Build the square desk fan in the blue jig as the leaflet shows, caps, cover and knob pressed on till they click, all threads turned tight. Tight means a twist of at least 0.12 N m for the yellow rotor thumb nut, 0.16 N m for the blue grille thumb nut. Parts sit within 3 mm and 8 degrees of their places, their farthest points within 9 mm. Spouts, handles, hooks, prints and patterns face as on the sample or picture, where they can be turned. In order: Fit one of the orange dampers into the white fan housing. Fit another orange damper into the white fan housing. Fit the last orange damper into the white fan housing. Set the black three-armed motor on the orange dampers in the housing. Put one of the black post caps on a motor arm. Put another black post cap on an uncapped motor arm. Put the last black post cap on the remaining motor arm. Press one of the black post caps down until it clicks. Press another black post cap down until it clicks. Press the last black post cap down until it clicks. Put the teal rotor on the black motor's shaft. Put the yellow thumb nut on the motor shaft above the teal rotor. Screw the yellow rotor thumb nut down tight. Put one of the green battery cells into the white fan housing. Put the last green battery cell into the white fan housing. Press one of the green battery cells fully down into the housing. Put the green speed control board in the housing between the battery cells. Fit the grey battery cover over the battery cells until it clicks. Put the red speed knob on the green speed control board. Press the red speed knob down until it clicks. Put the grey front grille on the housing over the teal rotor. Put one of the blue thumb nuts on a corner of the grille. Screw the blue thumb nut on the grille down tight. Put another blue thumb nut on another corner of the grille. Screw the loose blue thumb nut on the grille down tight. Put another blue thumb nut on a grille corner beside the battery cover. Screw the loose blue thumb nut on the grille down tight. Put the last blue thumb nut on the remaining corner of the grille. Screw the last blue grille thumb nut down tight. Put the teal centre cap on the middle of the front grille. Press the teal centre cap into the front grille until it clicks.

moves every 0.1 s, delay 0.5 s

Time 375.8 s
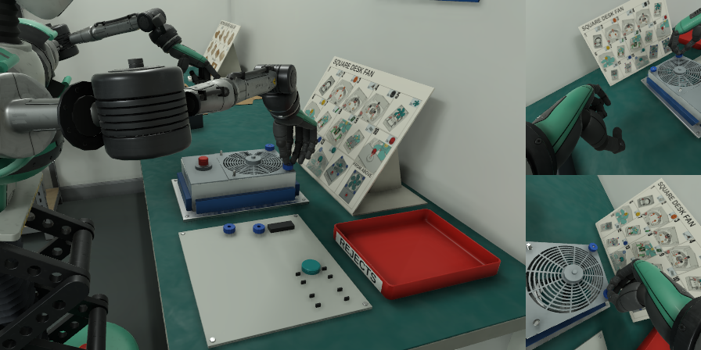C525 R514588458500600501551499586000t515543621i521553623m504556623r488558622l473560609e469535359 L457570525507595470402500478031t516485607i516422607m506457574r490460566l478461559e351543561

R500513500499549501500t502504499i500499500m500501501e506496543
R500513500498549501500t502500500i500500501e505501547
R500512500498548502500t502498501i500502501m500502501e503505547
R500512499499534502500t502496501e502507534
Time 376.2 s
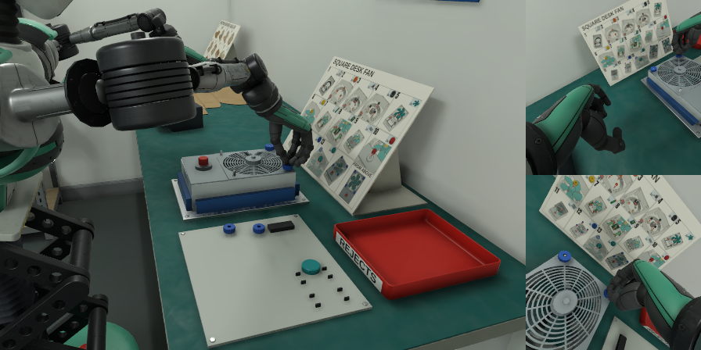C525 R514589458500600502593500537000t514545621i521553623m504554623r488558622l473560609e469529364 L457570525507595470402500478031t516485607i516422607m506457574r490460566l478461559e351543561

R499512499499516502500t501496502i500503502m500503502
Rt501496502
Rt502499501i500502501m500502501
Rt502499501
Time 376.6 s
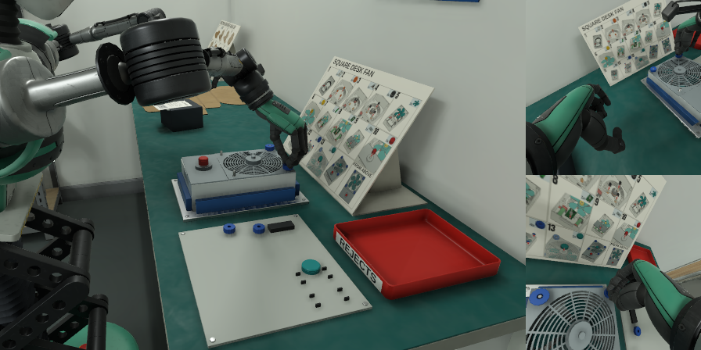C525 R514589458501600502596500471000t514545621i521553623m504554623r488558622l473560609e471526380 L457570525507595470402500478031t516485607i516422607m506457574r490460566l478461559e351543561

R500508498t501496501i500504501m500504501r500501500l500502500
R500502498t501490502i500508502m500507502r500505500l500505500
R501497498t501485502i500512502m500510502r500508500l500508500
R501492498i500513502m500510502r500507500l500507500
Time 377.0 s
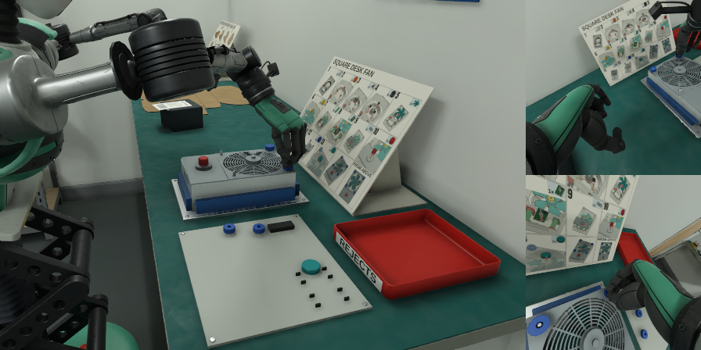C525 R514588459501600502587500450000t514543622i521553624m504555624r488558622l473560609e471527388 L457570525507595470402500478031t516485607i516422607m506457574r490460566l478461559e351543561

R501491498i500511501m499508501
R500493499t500497500i500503500m500503500
R500497500
Rm500499500
Ri500499500
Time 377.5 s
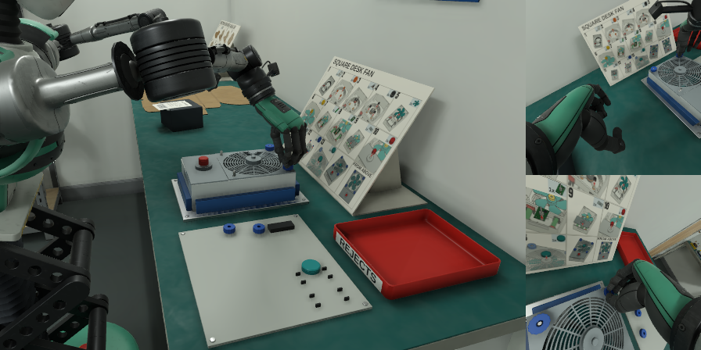C525 R514588458499600501587501451010t515534624i521558625m504560625r488563622l473565610e471527388 L457570526507595470402500478031t516485607i516422607m506457574r490460566l478461559e351543561

hold
hold
R500503500500498500500
R500505500500494500500
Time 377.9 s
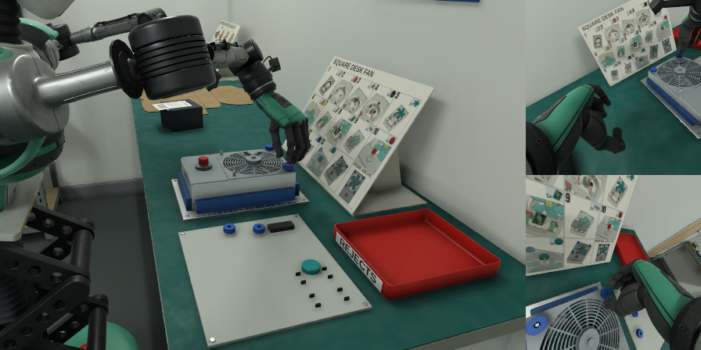C525 R515585458499600501587501450024t515528624i521567626m504567626r488567622l473569609e471526388 L457570525507595470402500478031t516485607i516422607m506457574r490460566l478461559e351543561

R500504499500485500500
R500502499500478499500e499496479
R499500499500473500500
R499500499500473500500
R499499500500477500500
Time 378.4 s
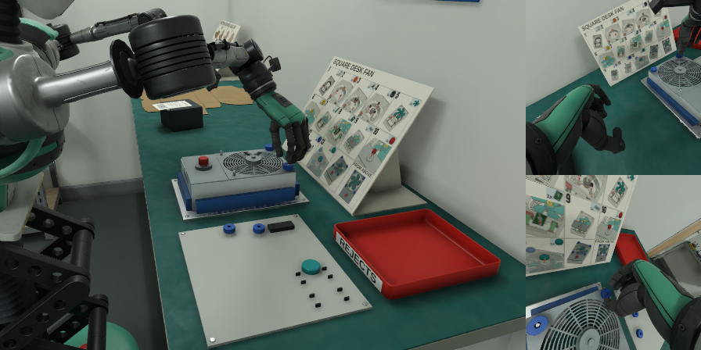C525 R515586458499600501587501451024t515527624i521566625m504566626r488567622l473569609e471526388 L457570526507595470402500478031t516485607i516422607m506457574r490460566l478461559e351543561

R499500500500482500500
R499500500500490500500
R500500500501496500500
R500500500
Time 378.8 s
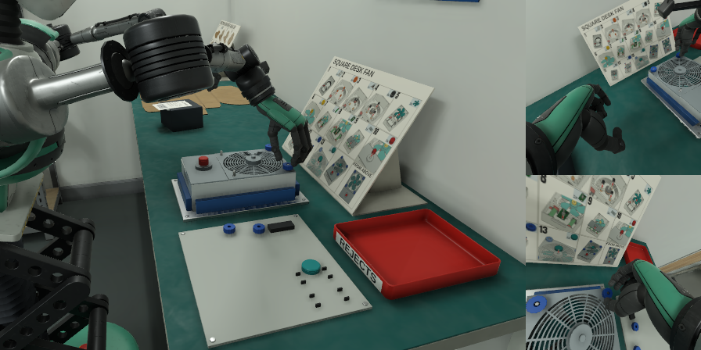C525 R514587458499600500598501482024t515527624i521566625m504566626r488567622l473569609e471525378 L457570525507595470402500478031t516485607i516422607m506457574r490460566l478461559e351543561

hold
hold
Rt500505500i500495500m500494500r500495500l500495500
R500501500
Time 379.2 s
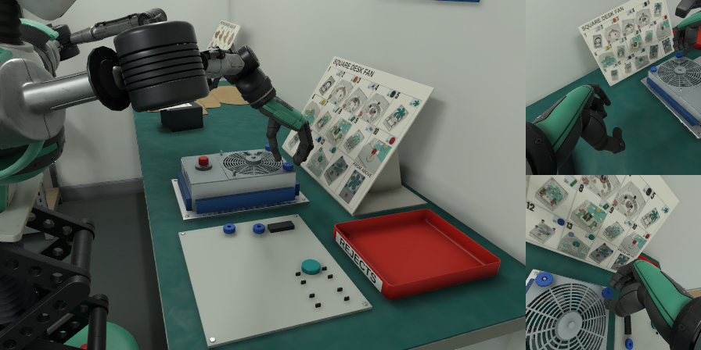C525 R514587458499600500600501502024t515527624i521566625m504566626r488567622l473569609e471526374 L457570525507595470402500478031t516485607i516422607m506457574r490460566l478461559e351543561

Ri500494500m500494500r500495500l500494500
R499502500t500502500i500498500m500499500r500496500l500496500
R499505500t501513496i500493498m500496498
R499509500t500501500i500498500m500499500
R499510500t500506498i500496499m500497499
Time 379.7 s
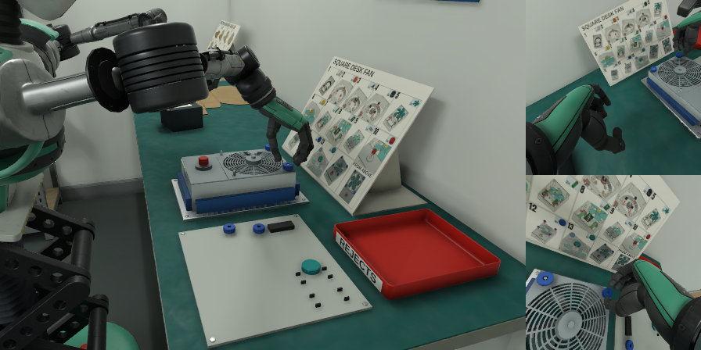C525 R514587458499600501600501503022t515528624i521565626m504565626r488566622l472568610e471526373 L457570526507595470402500478031t516485607i516422607m506457574r490460566l478461559e351543561

R497513500499503501500t502516493i499490496m500495498
R498514500499517502500t503528486i499485493m501492496e502499519
R498513501499533502500t502519491i499487495m500494498
R497513500499543502500t502509496i500490497m500498500
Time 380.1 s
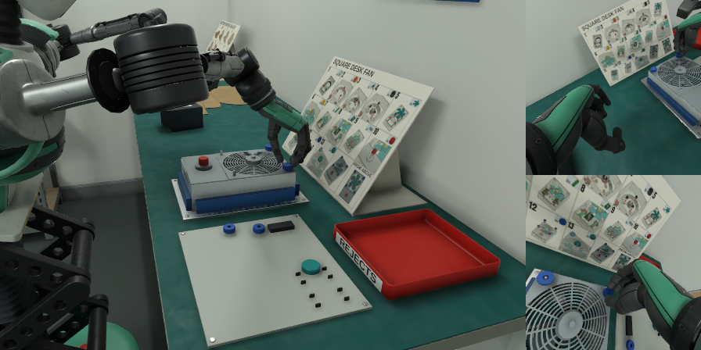C525 R514588458499600501600501503009t516535624i521559625m504560625r488560622l472562610e471527373 L457570526507595470402500478031t516485607i516422607m506457574r490460566l478461559e351543561

R498512500499545502500t501500500i500496499m500502501
R499513499499545503500t500486505i501506503m500506503e500512543
R499512499499545502500t499487504i500508503m500506502e497511542
R499512499499545502500i500510504m500506503
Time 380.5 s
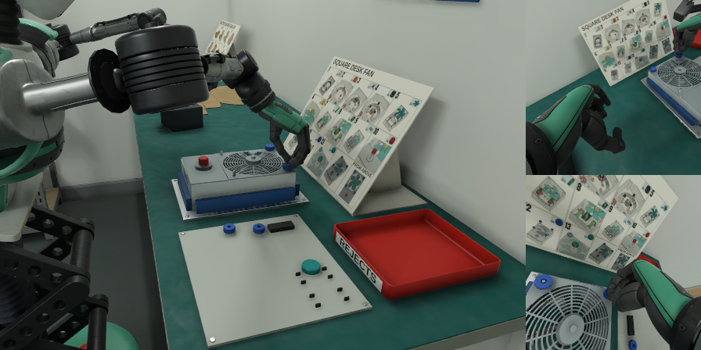C525 R515589458501600502600499494000t516548619i520555623m504554623r488559622l472561610e471527376 L457570525507595470402500478031t516485607i516422607m506457574r490460566l478461559e351543561

R499512500500542502500i500512504m500506503
R499512500500528502500i500513504m499506503
Ri500513504m499506503
Ri500514505m499506504
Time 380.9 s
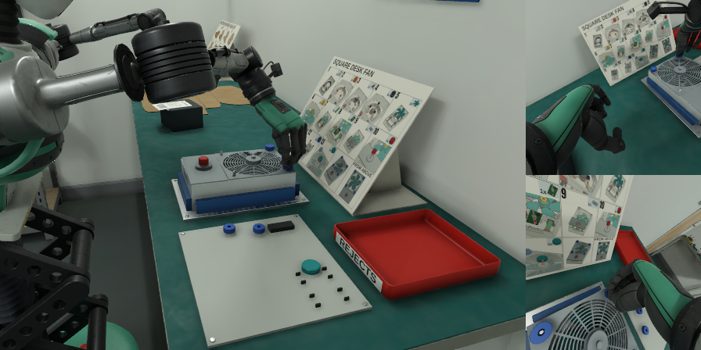C525 R515589459501600502579500439000t515543621i521553623m504554623r488559622l472561610e471528392 L457570526507595470402500478031t516485607i516422607m506457574r490460566l478461559e351543561

Ri501515505
R498512499t501496501i500521504m499511504r500504500l500504500
R498508498t501493501i500526502m499515503r500508500l500508500
R499502497i500528502m499516503r500507500
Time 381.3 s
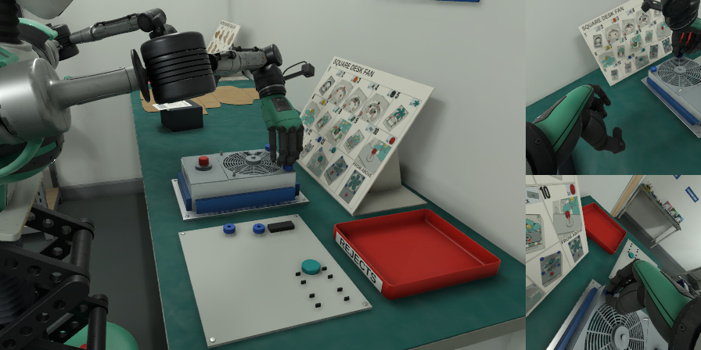C525 R515588459502600502535501406006t514534624i521553623m504557623r488559622l472561610e469533406 L457570526507595470402500478031t516485607i516422607m506457574r490460566l478461559e351543561

R500496495i500526502m500515503
R501492496t500499500i500509500m500512502
R500490498i500490499m501498499
R499494500i500486499m500492498
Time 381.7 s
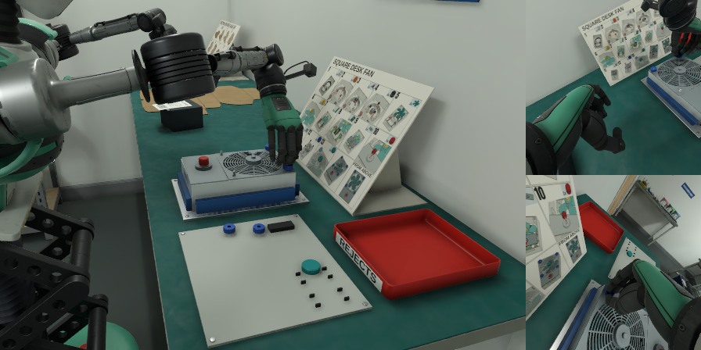C525 R515588459503600502535501406008t515533624i521554624m504558624r488560622l472562610e469533406 L457570526507595470402500478031t516485607i516422607m506457574r490460566l478461559e351543561

Ri500489500
Ri500495500m500495499
hold
hold
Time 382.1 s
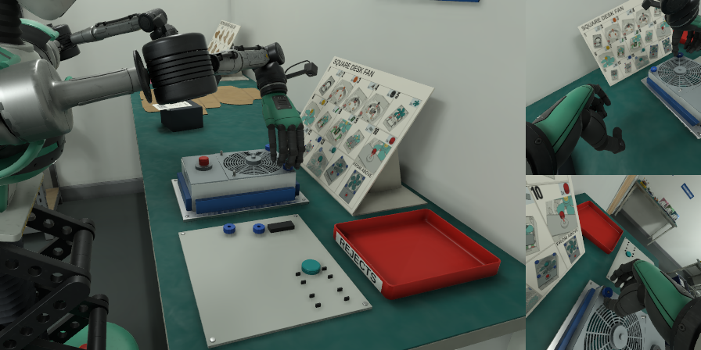C525 R515587458501600501535501406036t515527624i521582626m504575627r488567622l472569610e470532405 L457570525507595470402500478031t516485607i516422607m506457574r490460566l478461559e351543561

R500500500
hold
R500501500
R500503500500497500500
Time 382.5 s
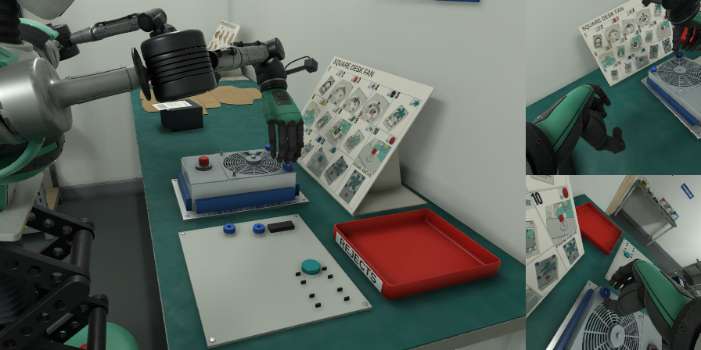C525 R515585458501600502534501406025t515527624i521567626m504567625r488567622l472569610e469531405 L457570526507595470402500478031t516485607i516422607m506457574r490460566l478461559e351543561

R500506499500493500500
R500505499500484500500e502493486
R499502500500476500500
R499499500500471500500
R499500499500470500500
R500499499500470500500
